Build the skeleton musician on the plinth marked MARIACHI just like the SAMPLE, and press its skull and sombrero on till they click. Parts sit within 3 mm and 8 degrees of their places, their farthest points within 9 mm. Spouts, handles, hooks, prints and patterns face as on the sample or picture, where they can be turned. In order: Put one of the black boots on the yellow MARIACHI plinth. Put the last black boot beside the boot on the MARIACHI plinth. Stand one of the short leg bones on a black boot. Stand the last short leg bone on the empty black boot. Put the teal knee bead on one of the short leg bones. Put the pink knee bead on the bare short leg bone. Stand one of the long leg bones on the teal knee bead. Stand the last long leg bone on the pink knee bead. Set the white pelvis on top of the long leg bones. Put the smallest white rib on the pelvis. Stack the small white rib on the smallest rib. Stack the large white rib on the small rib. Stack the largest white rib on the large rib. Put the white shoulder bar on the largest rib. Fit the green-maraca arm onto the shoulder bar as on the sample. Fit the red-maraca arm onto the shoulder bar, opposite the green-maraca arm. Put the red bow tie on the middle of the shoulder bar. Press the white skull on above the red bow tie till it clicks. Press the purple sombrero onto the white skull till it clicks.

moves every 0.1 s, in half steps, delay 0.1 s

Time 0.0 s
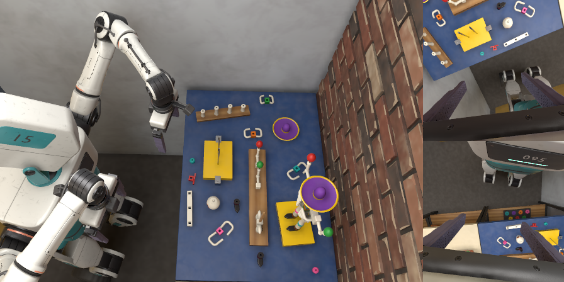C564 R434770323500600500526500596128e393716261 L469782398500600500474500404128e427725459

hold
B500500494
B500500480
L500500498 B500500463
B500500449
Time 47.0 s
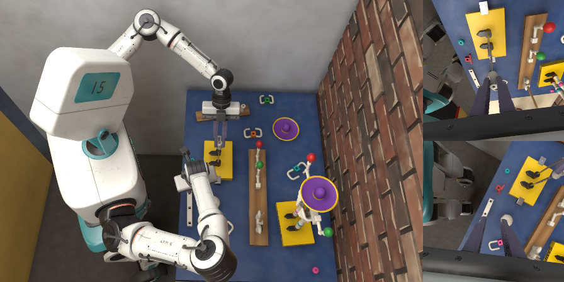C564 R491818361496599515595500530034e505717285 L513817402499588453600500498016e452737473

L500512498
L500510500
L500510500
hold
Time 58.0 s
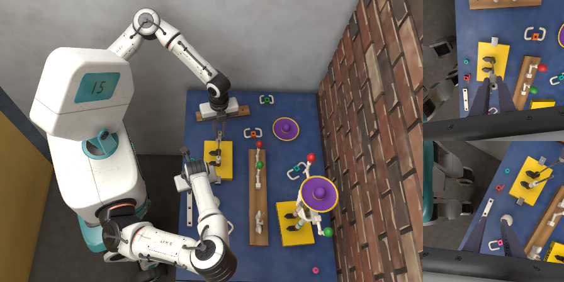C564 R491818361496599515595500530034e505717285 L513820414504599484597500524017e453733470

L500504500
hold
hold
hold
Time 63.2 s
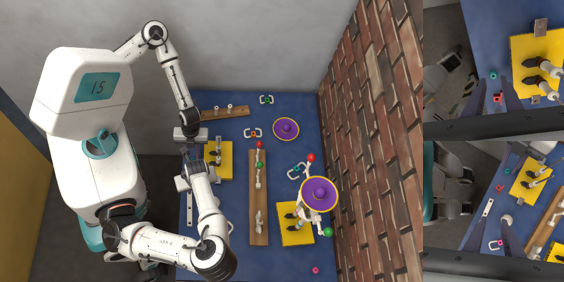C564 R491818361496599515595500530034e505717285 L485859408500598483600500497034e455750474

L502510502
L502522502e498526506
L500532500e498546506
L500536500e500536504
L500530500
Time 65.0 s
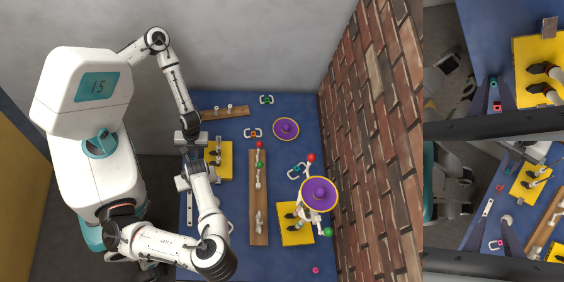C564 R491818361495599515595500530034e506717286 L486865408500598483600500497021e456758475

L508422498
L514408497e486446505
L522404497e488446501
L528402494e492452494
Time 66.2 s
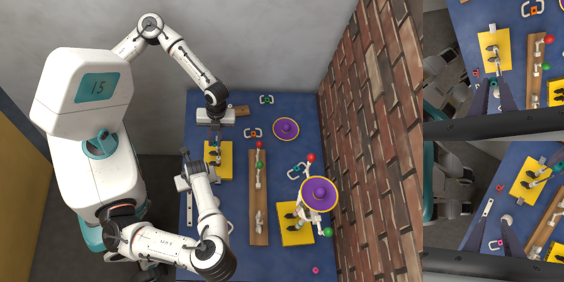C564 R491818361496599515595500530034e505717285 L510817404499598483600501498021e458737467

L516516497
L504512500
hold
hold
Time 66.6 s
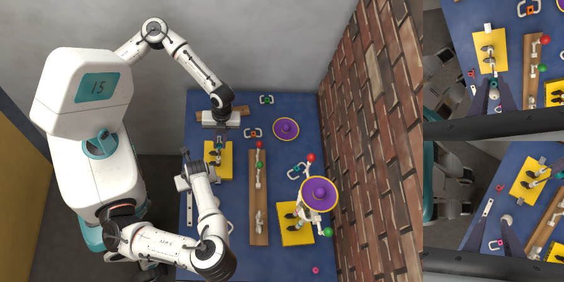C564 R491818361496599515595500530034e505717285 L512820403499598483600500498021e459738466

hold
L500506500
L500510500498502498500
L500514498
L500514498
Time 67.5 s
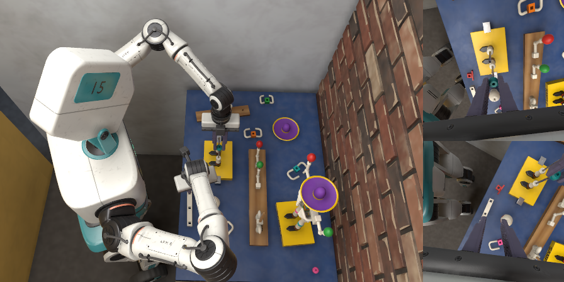C564 R491818361495599515595500530034e505717285 L512824403500598482600500497021e460741466

hold
hold
hold
L500512500e502500498
L500526500e504502496
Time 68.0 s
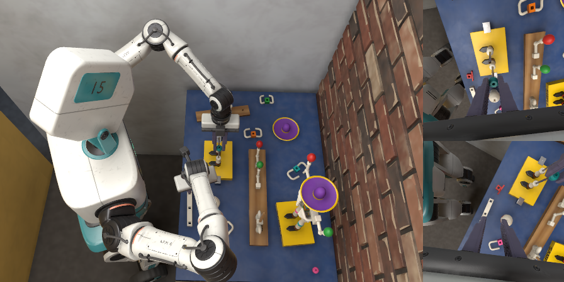C564 R491818361496599515595500530034e505717285 L512825403500598482600499497021e460741466

L500540500e506514498
L500548500
L500552500
L500552500
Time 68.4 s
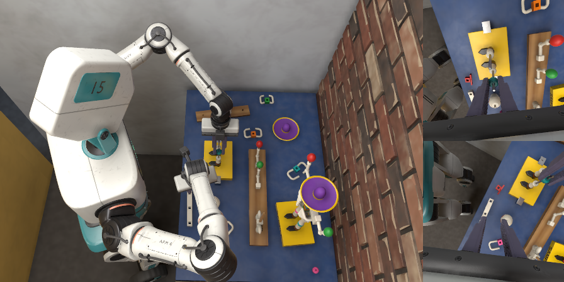C564 R491818361496599515595500530034e505717285 L512835403500598482600500497021e462746466

L500546500
L500538500
L500526500
L500516500
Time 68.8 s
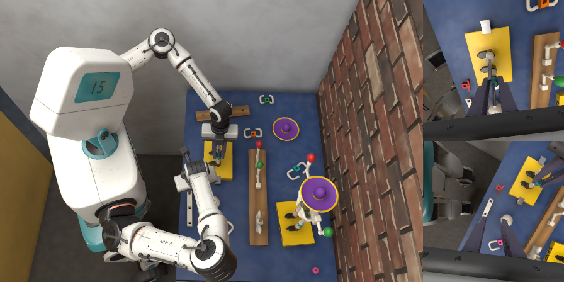C564 R491818361496599515595500530034e505717285 L512843403500598482600500497021e463750465

L500506500
L500502500500500500514
hold
hold
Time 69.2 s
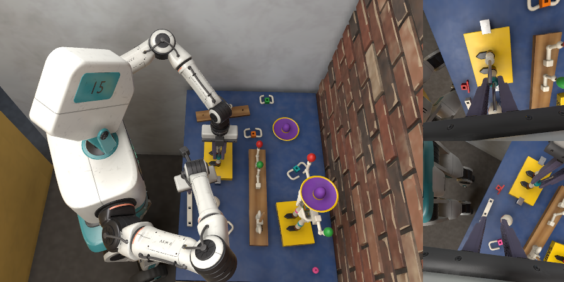C564 R491818361496599515595500530034e505717285 L512845403500598482600499497021e463751465

hold
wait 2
R500486500 L500486500
R502466500500502500500 L500470500
R506442502502512500500 L500448500e492466502
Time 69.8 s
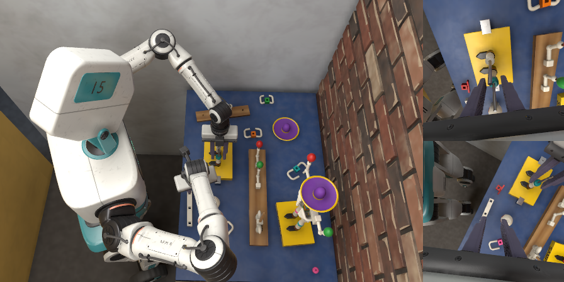C564 R491817361495599515595500530034e505717285 L512844403500598482600500497035e463750465

R510426503504522502500 L500430500
R514418505506530502500 L500416500
R520420507508534502500 L500412502500502500500
R529424508508536502500e468486472 L505412516502510500500
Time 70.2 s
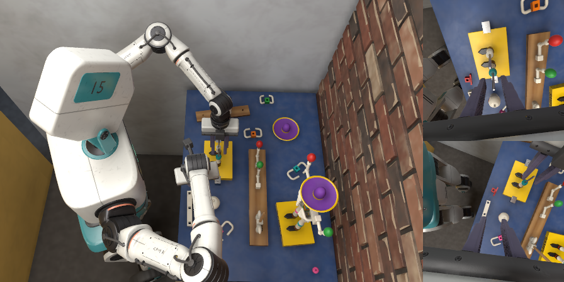C564 R493802362497598518599500516034e499714278 L512829403500598482600499497035e461743466

R536428506508536502500 L512416531502520500500
R542434505508536500500e487502479 L521422553502530500500e488476503
R550440503508536500500e495506484 L526428569504536502500
R558452500508536498500 L529434578504536500500
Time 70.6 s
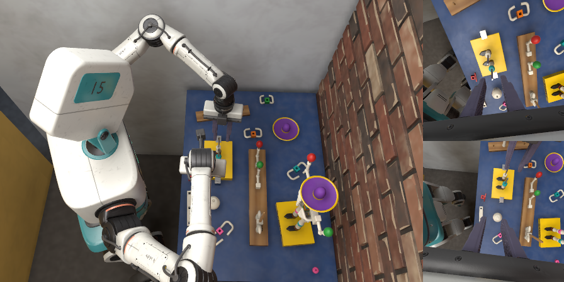C564 R502784363504597525599500485034e494713271 L516809412498599484598499480035e457735467

R564462496508536498500 L529442580504536500500
R568474490508536498500e503516486 L527448587504538500500
R573486484508536496500e509524483 L529454588506538498500
R573502480508536496500 L534464592506538498500
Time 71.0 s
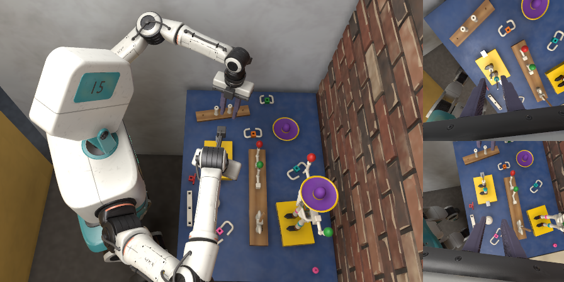C564 R516777362513595529591501459034e494716268 L522796430494599487589499454035e457734467

R567514476508536494500e503526480 L536474596506538498500
R562524472508536494500e507534478 L538492600504536498500
R560528468508536494500 L540506598506532498500
R556534467506536494500 L535520582506528498500
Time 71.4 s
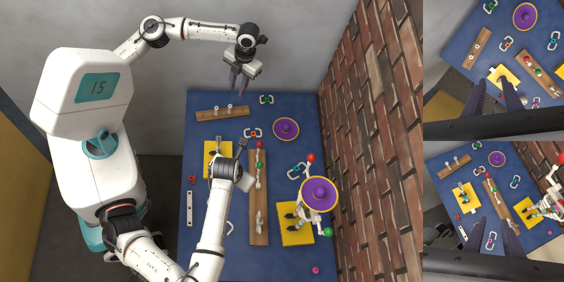C564 R530780356524592530576501435034e495722263 L530792451493599491573499432035e462737462

R550536465506536492500e501528480 L530528562504522498500
R548538463506536492500e505536480 L521528541504514498500
R546542461506536492500e505536482 L511522521
R544544461504536492500e507536486 L506512508502502498500
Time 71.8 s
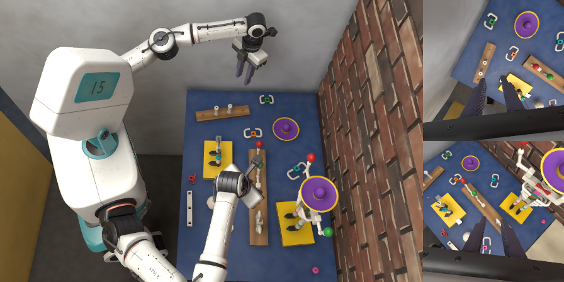C564 R542788348537590525556500417034e495729259 L535797463493600494563500422035e466741456

R542544461504536492500e507534490 L502504502
R542544459503536490500e507532492
R539548458503536490500e510534493
R537548458503536490500e510530499
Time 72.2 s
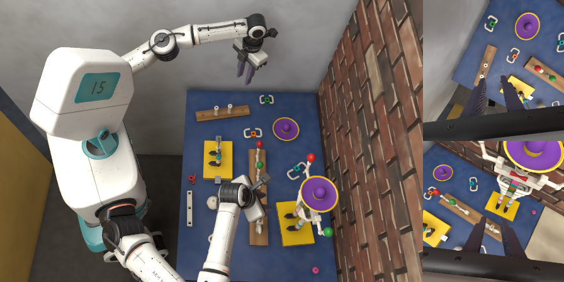C564 R550797341547587517535500406034e497735257 L535798463493600495562500422035e466742457

R537548458501536490500
R537550458499536490500e514524503
R537550456499536490500e516526505
R537552454501536490500
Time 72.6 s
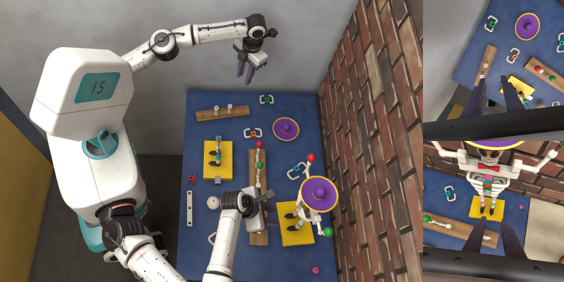C564 R559809330557582502505500400034e500742257 L535798463493600495562500422035e466741457

R539552454499536490500
R539554454497536490500e525528522
R539554454497536488500e525534522
R539556452497536488500e526528526
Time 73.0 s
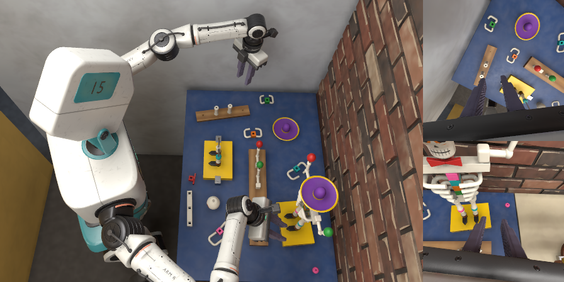C564 R568821320561578485477500403034e505748262 L535798463493600495562500422035e466742457

R541558449497536490500e528524534
R545560451495534490500e530524540
R549562451495532490500e529528540
R557566452498520494500e520530529
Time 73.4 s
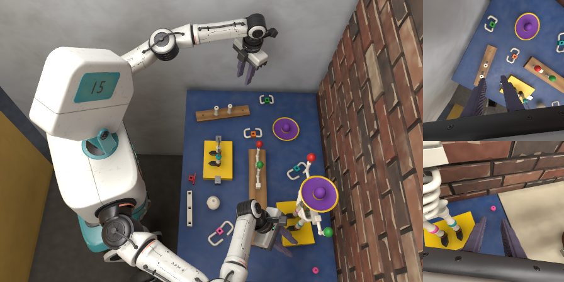C564 R576832310561573469455500411034e510752267 L535798463493600495562500422035e466741457

R565568456498506498500e513528521
R572566464
R574562471500496498500
R569550482
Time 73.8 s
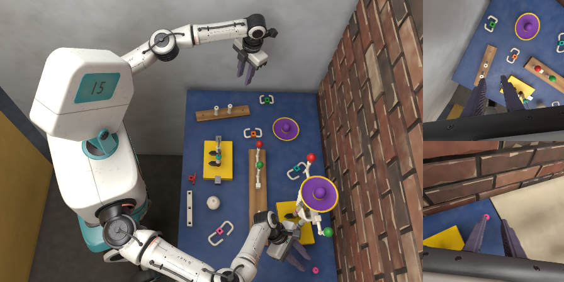C564 R592849300560570462447500415034e515761276 L536798463493600495562500422035e466742457

R560538490
R542526499
R522518503
R510508501500498498500
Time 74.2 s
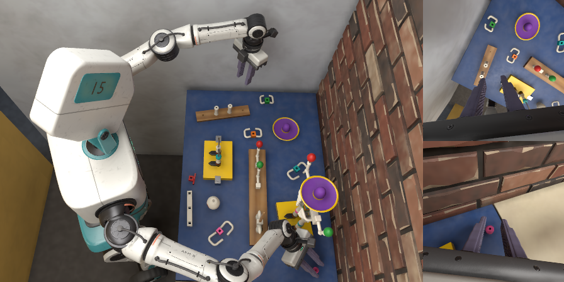C564 R602856298561570462447500415034e517766281 L536798463493600495562500422035e466742456

hold
hold
hold
R498510502
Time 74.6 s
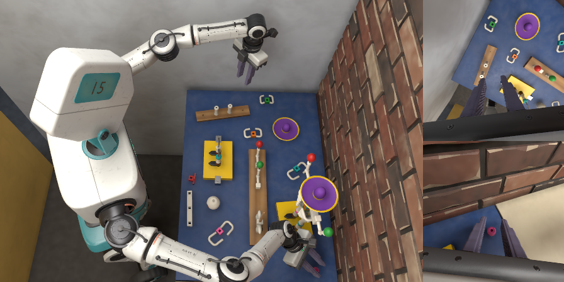C564 R604857298562569463448500415034e517767282 L536798463493600495562500422035e466742456

R498522502500500502500
R500532502
R500534500
R500528500
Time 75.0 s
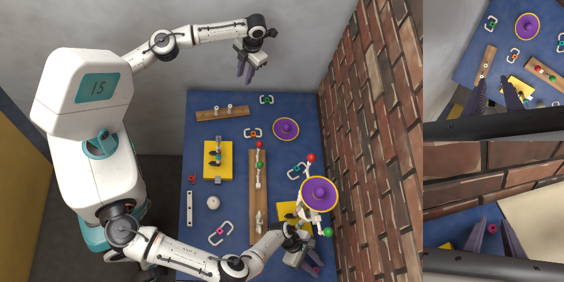C564 R604863298561570463448500415034e517770284 L536798463493600495562500422035e466742456

R500518500
R500508500
hold
hold
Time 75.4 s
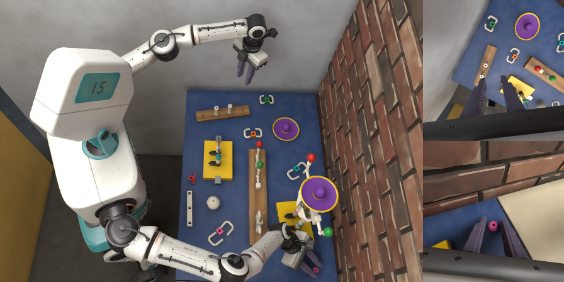C564 R604866298561570463448500415034e518772285 L536798463493600495562500422035e466742456

R500500500500500500466
hold
hold
hold
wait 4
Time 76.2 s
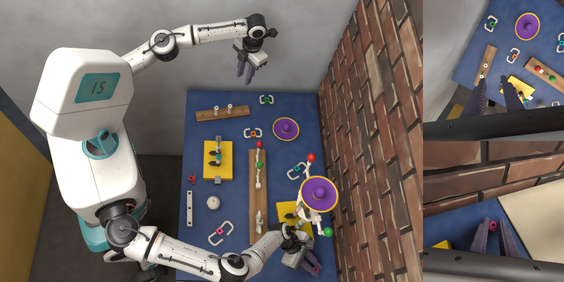C564 R604866298561570463448500415020e518772285 L535798463493600495562500422035e466742456

R496486498e502484498
R488468499
R466448502
R444436507
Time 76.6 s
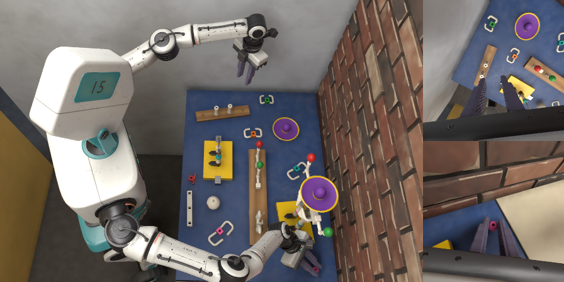C564 R601861298561570463448500414020e517768284 L536798463493600495562500422035e466741457

R433428518500502500500
R430426528
R430426540
R435428550e498466498
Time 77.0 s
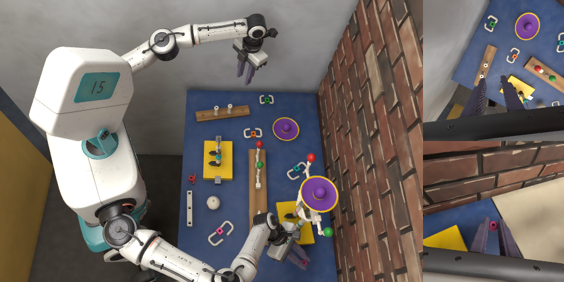C564 R587846303561570463448500415020e514760273 L535798463493600495562500422035e466741457

R442430560498492500500e498462500
R446434569498478500500e496466498
R450440573498470502500
R456442575500466502500
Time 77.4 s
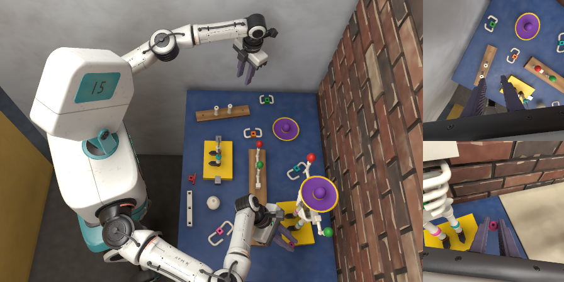C564 R574831316565569469458500409020e512752272 L536798463493600495562500422035e466742456

R461448577500462502500
R465450578500462500500e496474500
R467454578500462500500e496472500
R467458578500462500500e496476500
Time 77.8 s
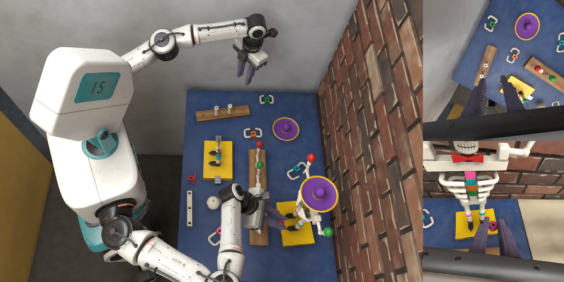C564 R565818335571570491488499401020e511745271 L535798463493600495562500422035e466741457

R469460578500462500500e498482504
R469460578500462500500e498478502
R469464576500462500500
R469466576500462500500
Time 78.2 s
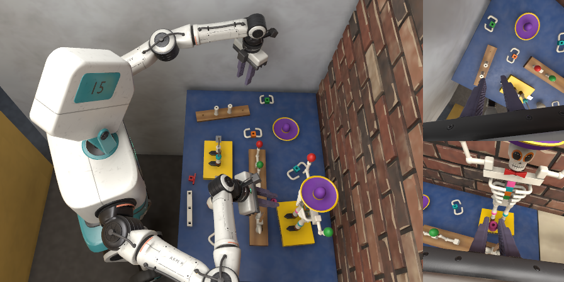C564 R559810350571570508513499401020e511742272 L536798463493600495562500422035e466742457

R469468576500462502500
R469468576502462502500e499480510
R467470576502462500500e501480512
R465472576500462500500e503484516
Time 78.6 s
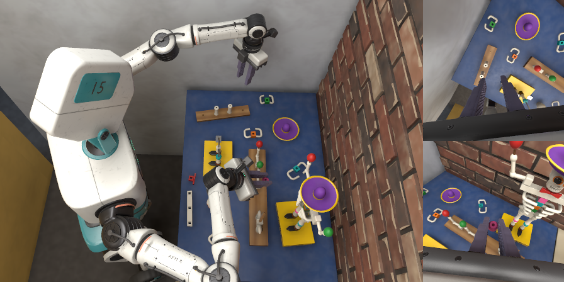C564 R551802369564570531544499410020e511737275 L535798463493600495562500422035e466741457

R465476576500462500500e505488518
R465478576502462500500e503486520
R461478577502462500500
R456480575500460500500
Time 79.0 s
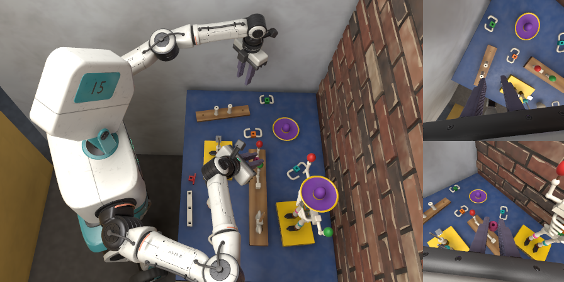C564 R544798384555570546565499424020e512735279 L536798463493600495562500422035e466742457

R454484575500462500500
R450490575500462502500e510490533
R446498573500462502500e510492537
R444506572502462500500e510498539
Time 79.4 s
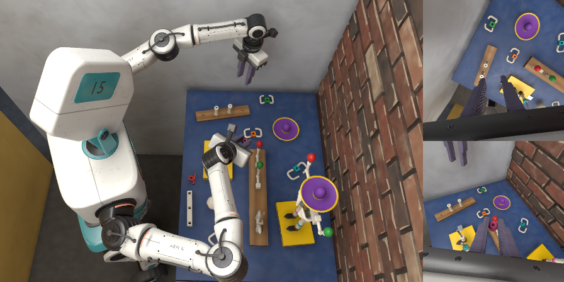C564 R534795400539571559584499446020e514733286 L536798463493600495562500422035e466741457

R438520566502462500500e512506539
R435534556500462500500
R441554544500462500500
R450570531502462500500
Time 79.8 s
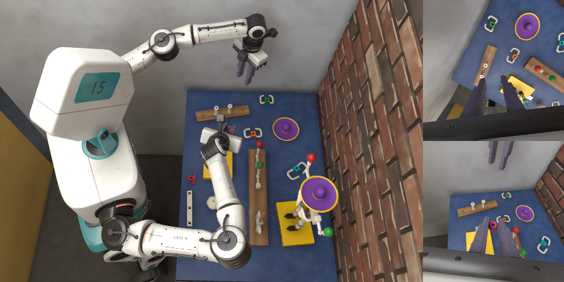C564 R520801414521570568596499472020e516733295 L535798463493600495562500422035e466741457

R463572516502468502500e513538515
R476566505500474502500e509528511
R488548503500482500500e506518508
R496530500500490500500
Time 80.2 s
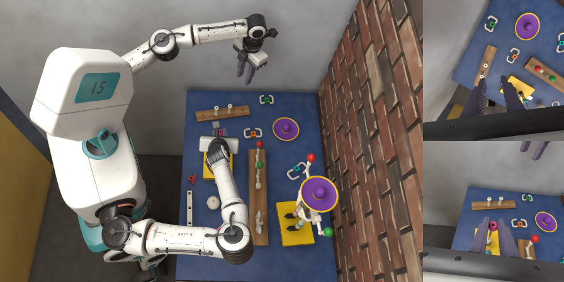C564 R513816417504570571600500494020e519741299 L536798463493600495562500422035e466742457

R500514498500496500500
R500504500500498500500
R500500500
hold
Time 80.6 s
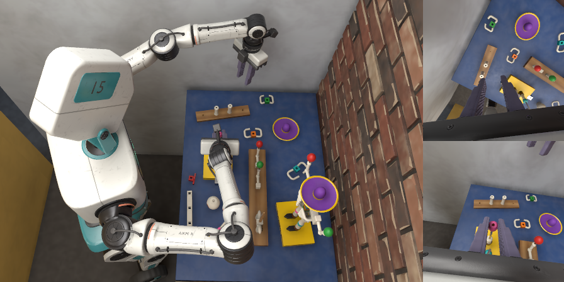C564 R513818417502570572600500498020e520743300 L536798463493600495562500422035e466741457

hold
R502504498
R502510498
R500514500
R500514500
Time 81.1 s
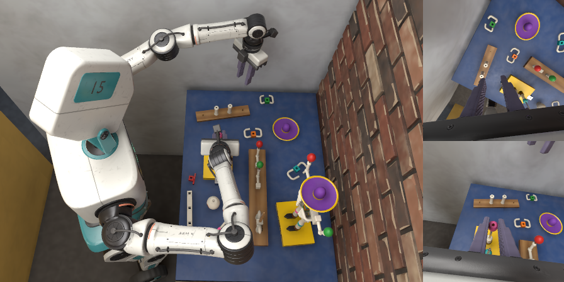C564 R513820417502570571600500498020e520744300 L536798463493600495562500422035e466741457

R500512500
R500510500
R500508500
R500508500
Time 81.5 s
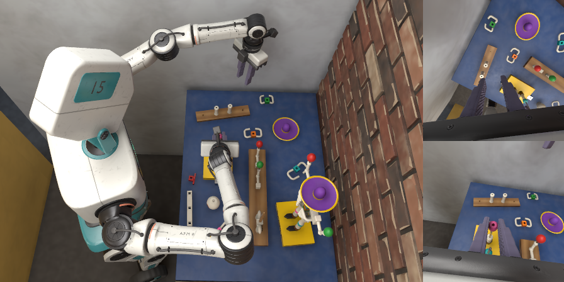C564 R513822417502570571600500498020e521746300 L536798463493600495562500422035e466741457

hold
hold
hold
R500512500
R500526500
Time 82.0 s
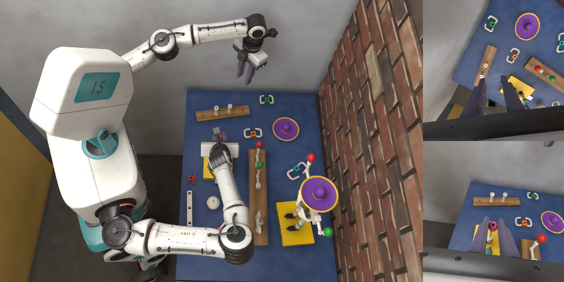C564 R513823417502570571600500498020e521747300 L535798463493600495562500422035e466741457

R500540500
R500548500e504534506
R500552500
R500552500
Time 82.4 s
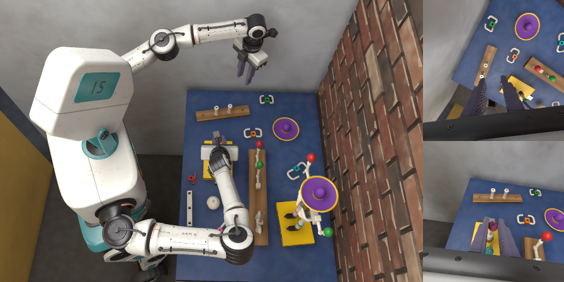C564 R513832417502570572600500498020e522755301 L536798463493600495562500422035e466741457

R500546498
R502538500
R500526500
R500518500
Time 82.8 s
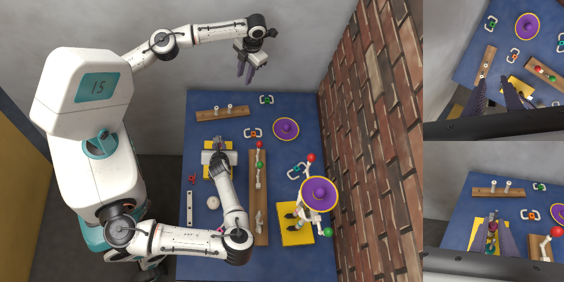C564 R513842417502570571600500498020e522763301 L535798463493600495562500422035e466741457

hold
R500504498500500500514
hold
hold
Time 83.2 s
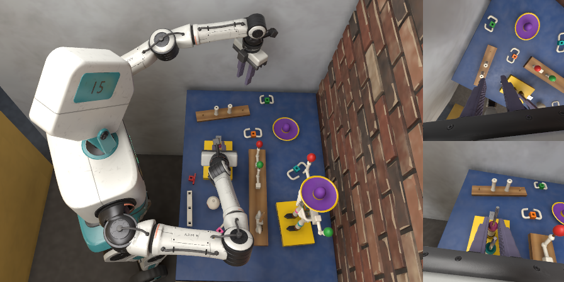C564 R513843417502570572600500498020e522764301 L535798463493600495562500422035e466741457

hold
hold
R500498502
hold
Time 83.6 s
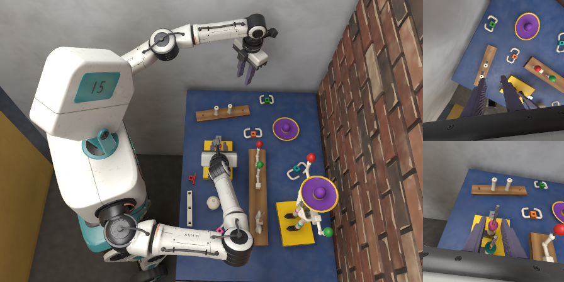C564 R513843417502570572600500498034e522764301 L535798463493600495562500422035e466741457

hold
hold
R500488500 L494490500
R500474500e502468500 L486482501
R500452500e500454502 L468492500498498500500
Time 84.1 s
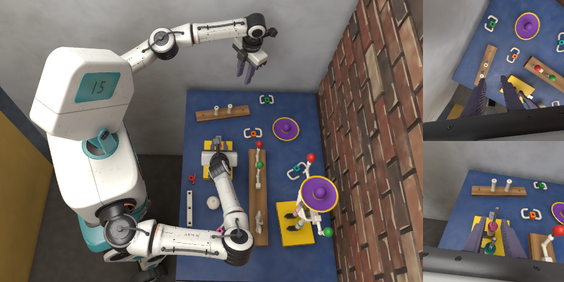C564 R513841417502570572600500498034e522763301 L535796463493600495562500422035e466741457

R498434500e498442498 L450516497498498502500e450486569
R500424500 L438544498496498504500
R500420498 L436568496494496506496
R499424490502500500500 L444584497493498508500
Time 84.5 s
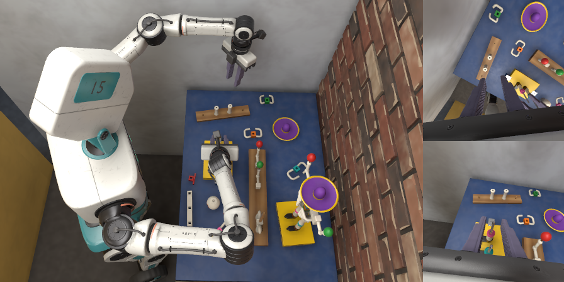C564 R513825417502570572600500497034e521748300 L522804463491599493564500423035e453741474

R497430478504500500500e486454461 L452590503491500511500
R493440452504498502500e478456441 L462592504491500511500
R490446428500498500500e471462420 L470594506491500511500
R487450415496498500500e463466412 L478596505491502511500
